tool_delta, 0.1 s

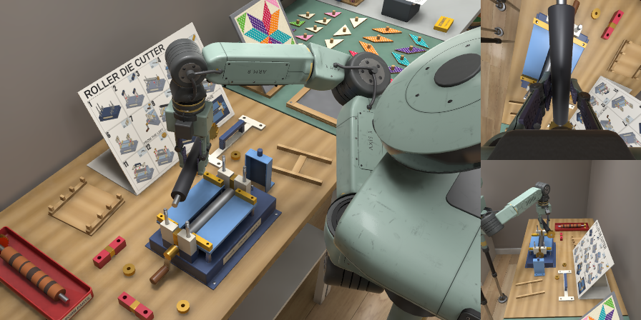R -96 790 839, 0 100 0, -97 0 23, 31. Base. Camera 1022, 0 68 73, 100 -1 0

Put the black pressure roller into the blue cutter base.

R501477509500500534487 B500500500
